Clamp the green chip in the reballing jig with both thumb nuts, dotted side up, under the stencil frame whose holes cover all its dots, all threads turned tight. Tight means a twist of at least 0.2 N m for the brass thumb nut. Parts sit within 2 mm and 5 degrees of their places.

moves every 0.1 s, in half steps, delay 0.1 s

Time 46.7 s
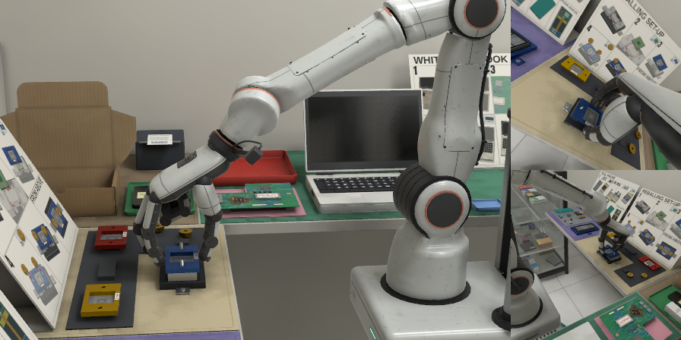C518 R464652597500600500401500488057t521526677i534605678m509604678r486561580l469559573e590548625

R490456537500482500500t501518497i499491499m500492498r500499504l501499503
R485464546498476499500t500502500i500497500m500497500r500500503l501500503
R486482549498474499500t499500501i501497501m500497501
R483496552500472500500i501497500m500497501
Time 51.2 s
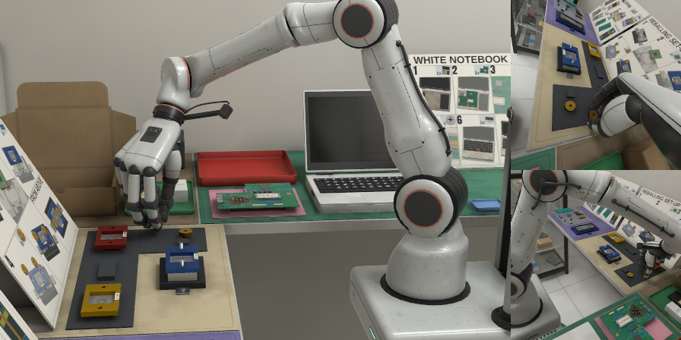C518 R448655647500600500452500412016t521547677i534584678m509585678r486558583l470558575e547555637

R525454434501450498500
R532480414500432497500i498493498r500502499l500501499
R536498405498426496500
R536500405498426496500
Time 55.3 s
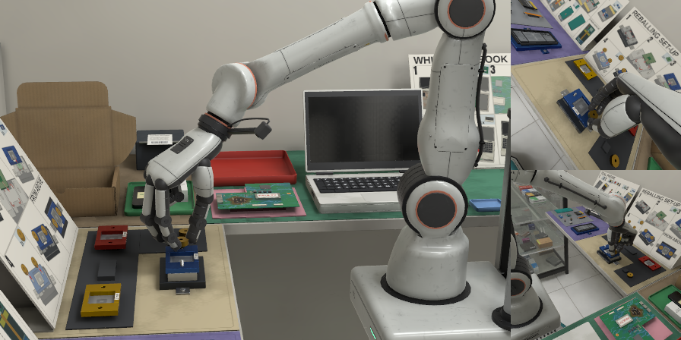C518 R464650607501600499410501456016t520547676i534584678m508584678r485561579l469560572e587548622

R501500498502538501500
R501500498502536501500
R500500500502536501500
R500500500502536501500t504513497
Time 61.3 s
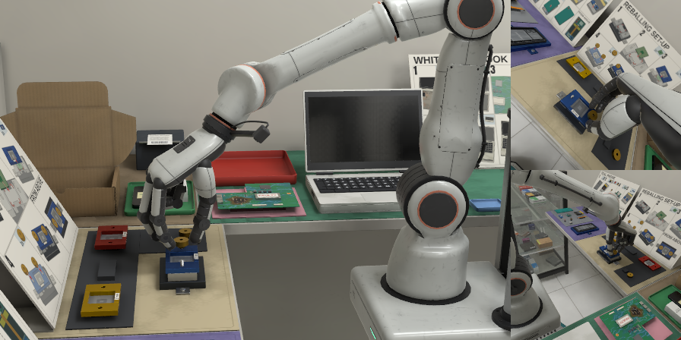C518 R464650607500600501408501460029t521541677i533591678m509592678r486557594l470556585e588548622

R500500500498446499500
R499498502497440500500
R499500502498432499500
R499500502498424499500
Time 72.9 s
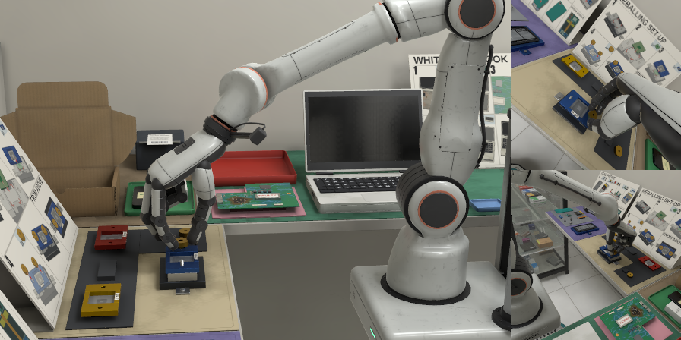C518 R464650607501600500403501475017t520546676i533584678m509584677r486560580l469559572e590548623

R501498498502536501500
R501498498502536501500
R501500498502536501500
R501500498502540501500
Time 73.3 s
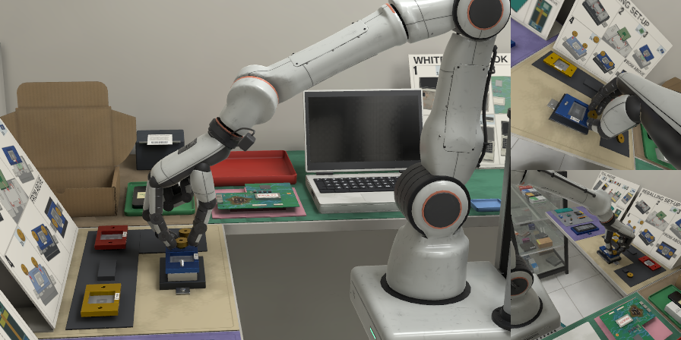C518 R464650607501600500400501502017t521546676i533584678m509584677r486561579l469559572e592549624

R501500498500544500500
R501500498500552500500
R500498500503564500500
R498498499503572500500
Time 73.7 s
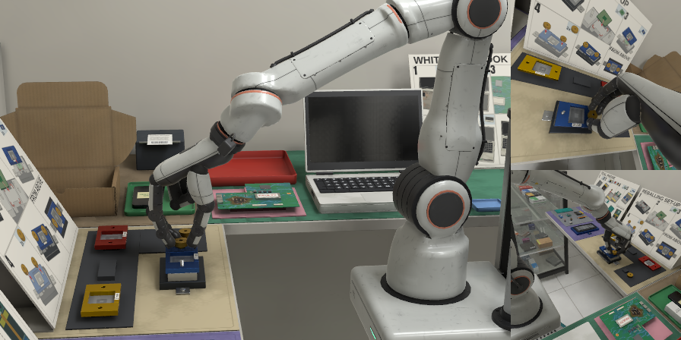C518 R464650607500600499406501535017t521547676i533585678m509584677r486561579l469559572e590548625

R498500499503582500500
R498498499501592498500
R498498499501600498500
R497500500501604498500
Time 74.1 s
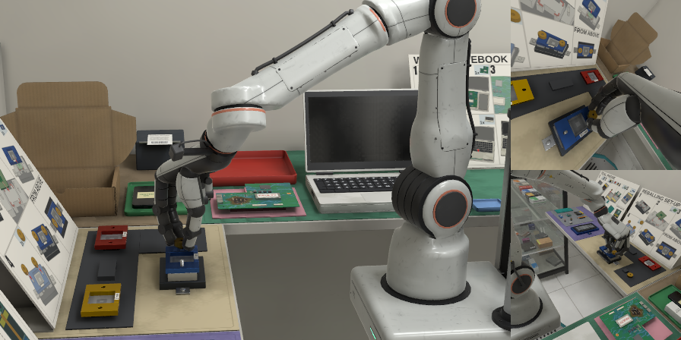C518 R464650607499600499443500582017t522546676i533585678m509584677r486561579l469559572e575548621

R497500500501602498500
R497498500500604497500
R499500502500606497500
R499500502500606497500
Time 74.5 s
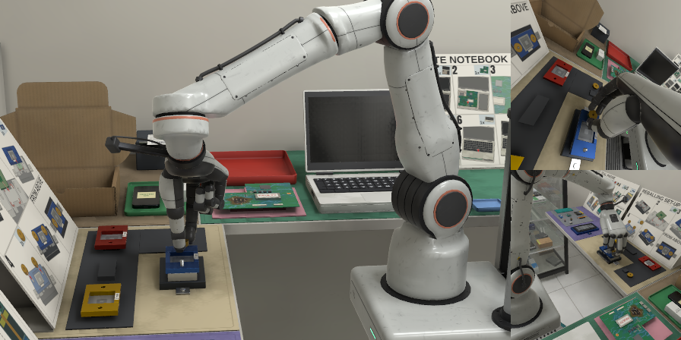C518 R464650607499600500518500598017t522546676i533585678m509584677r486561579l469559572e553552612

R499500502500604497500
R500500503500604497500
R500500503498604499500
R500500503497606500500m499496499
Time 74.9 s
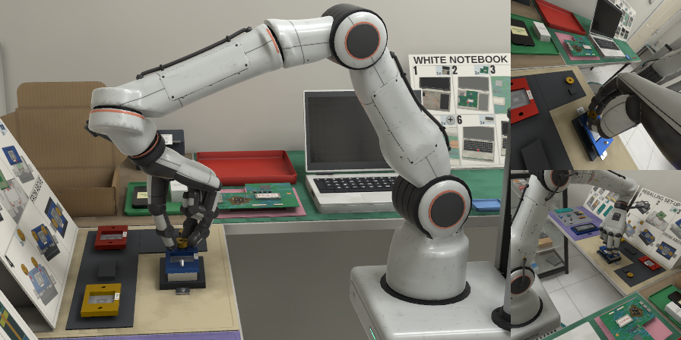C518 R463650606500600501583500556017t522546676i533585678m509584677r486561579l469559572e535560610

R502498504497604500500t501505499i500497500m500498500
R502498504497600500500t500499500i500501500m501500500
R503498502497576500500t500499500m501501500
R503498502497536500500t500499500i500502500m500502500
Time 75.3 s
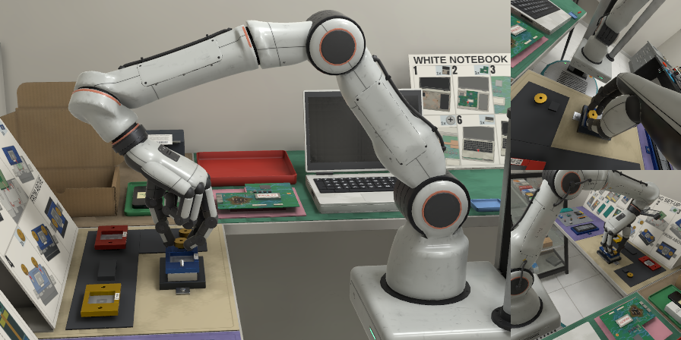C518 R463650607500600502598500481018t521545677i534585678m509584677r486561579l469559572e530563617

R502498501497510500500t501498500i500502500m500502500
Rt501497500i500504500m500504500
hold
R502498501499492502500t500499500i500503500m500503500r500500504l501498504
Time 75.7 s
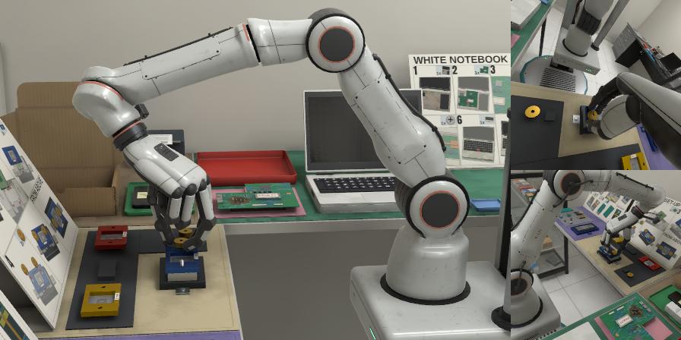C518 R463650607501600501594499465024t522542677i534588678m509587677r486561579l469559572e530562619

R502496501499458502500m500502500r500498505l500498504
R502496501500420500500r500497510l501497508
R503498500500402500500m499501501l500499505
R501498498503398500500r500500505l500500504
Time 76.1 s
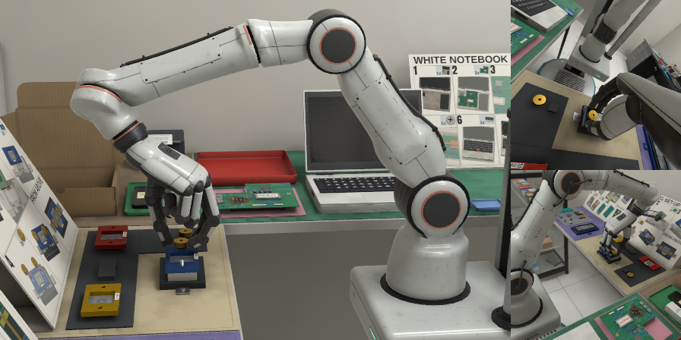C518 R463650607500600500600500496028t522541677i534591678m509590677r486558586l469557578e530563616

R500498500503396500500m500501500r500500503l501500502
R500498500503396500500r500500503l501499504
R502498501503394500500l501500502
R503498500503394500500r500499502l501500502
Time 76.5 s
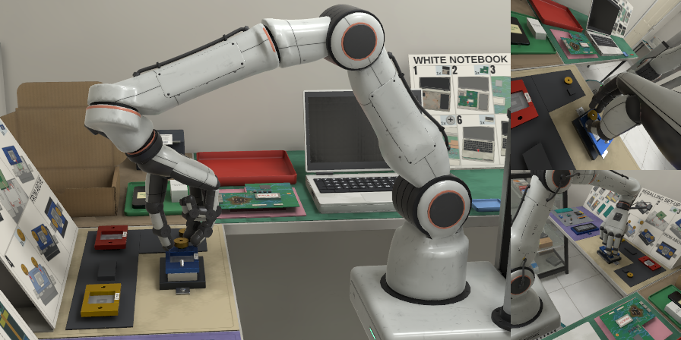C518 R463650607500600499574501567029t522541677i534591678m509591678r486558592l470556583e538559610

R503498500502394501500
R503496500500396503500
R502496501500396503500
R502496501500396503500
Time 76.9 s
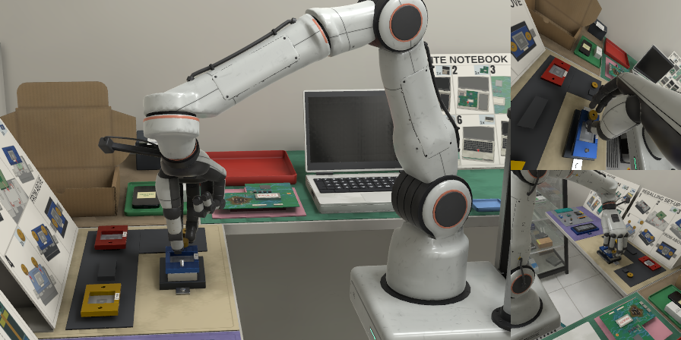C518 R463650607501600499503501600029t522541677i534591678m509592678r486557594l470556585e556551613

R503496500500398503500
R504496501500402503500
R504498501499412504500
R502498501498422503500
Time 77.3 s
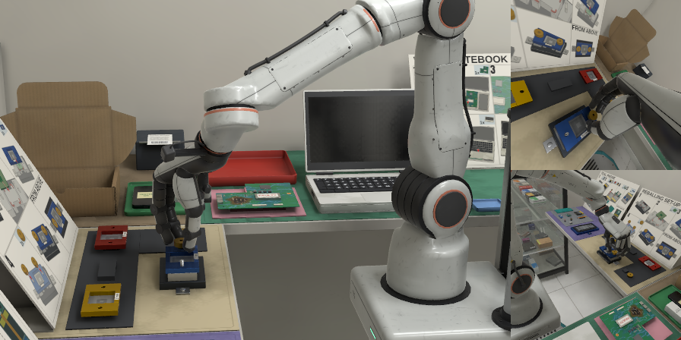C518 R463650607502600501432501574029t522541677i534591678m509592678r486557594l470556585e577548622

R502498501498432503500
R502496501498442503500
R502496501498448503500
R500496503499454502500
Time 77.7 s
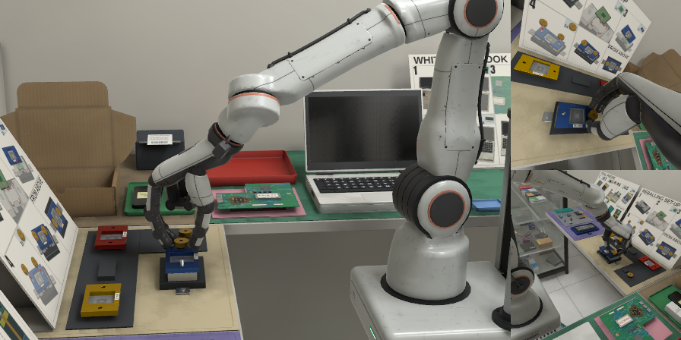C518 R464650606502600501404501529029t522541677i534591678m509592678r486557594l470556585e589548625

R500498503499460502500
R500498503498464503500
R500498503497464500500
R500498503497466500500
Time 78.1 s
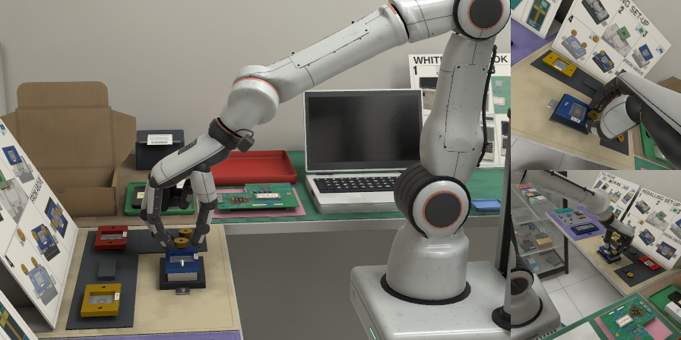C518 R464650607501600501400501497029t522541677i534591678m509592678r486557594l470556585e592549624

R500498500497466500500
R500498500497464500500
R499498502497460500500
R499500502498458499500
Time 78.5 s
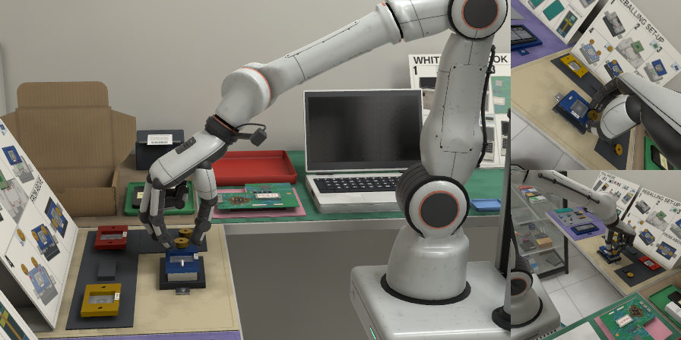C518 R464650607501600501405501470029t522541677i534591678m509592678r486557594l470556585e590548623

R500500500497456500500
R500500500497448500500
R499498502498442499500
R499500502498436499500
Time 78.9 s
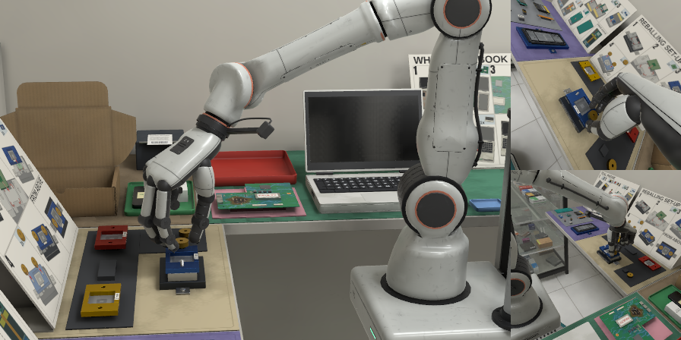C518 R464650607500600501421500439029t522541677i534591678m509592678r486557594l470556585e583548622

R500500503498426499500
R502500501500418497500t500502500i500499500m500499500
R500500500498410496500t500505500i500496500m500496500
R499502502498402496500i500496500m500496500
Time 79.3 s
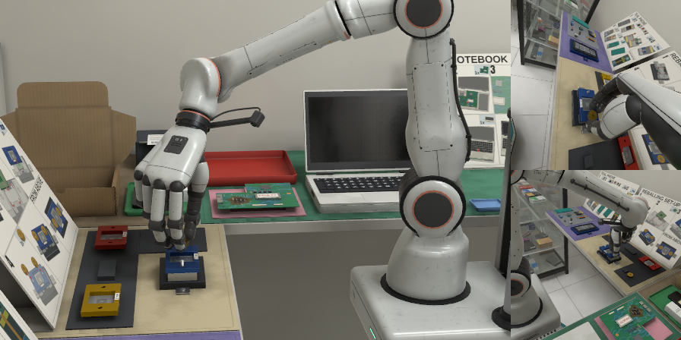C518 R464650607499600501465501406028t522542677i534591678m509592678r486557594l470556585e567549624

R499504502499398494500t499505500i500495500m500496500
R500504500501398496500t499499500i500495500m500496500
R498502499501432496500i500495500m500496500
R498500499502474494500i500500499m500495500
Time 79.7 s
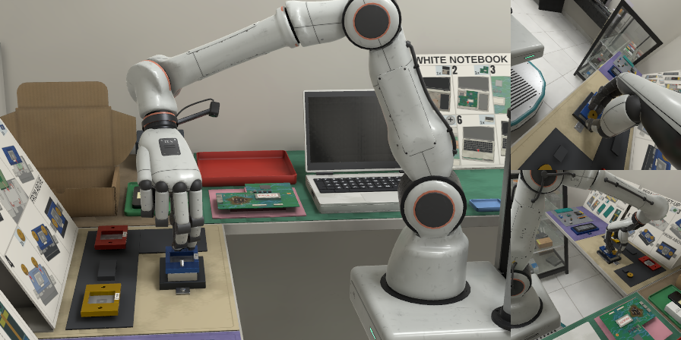C518 R463650607498600500539501408020t522545677i534586678m509586678r486557594l470556585e545554626

Ri500501499m500499500
R502500501t500506499i499496499m500499499r500501499l500500499
Rt501511497i499493499m499498498r500500496l500500496
Rt501509498i499494499r500500496l501500496
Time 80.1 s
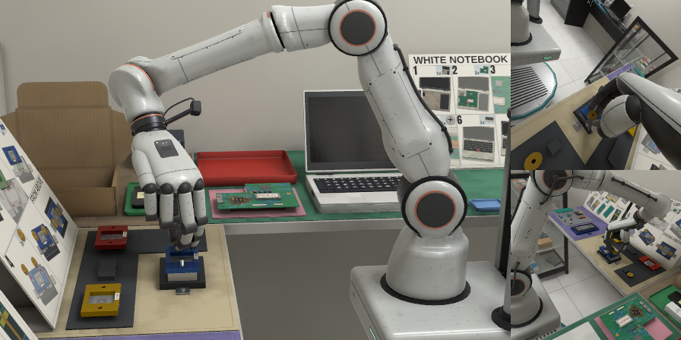C518 R463650607500600500550500413019t521544677i534585678m509584678r486557594l470556585e541556625

R502500501500516500500t501509498m500497499r500500496l501501496
R502500501500556500500r500500496l501501496
R504498501500590500500t501509498i499494498r500500496
R504498501499604502500t501510497m500496499r500501496l500501497
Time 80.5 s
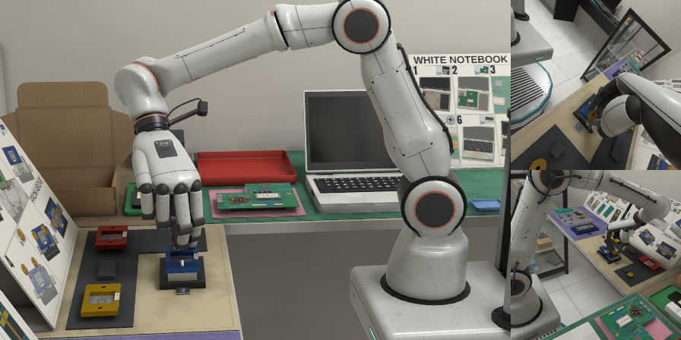C518 R463650607501600501533501406017t521546677i534584678m509583677r486557588l470557579e545555626

R503498500499602504500t502512497i498493498r500501496l500501497
R504498501499596504500r500501496l500501497
R504498501499588504500r499501496l500501497
R503498500501576506500t503512497
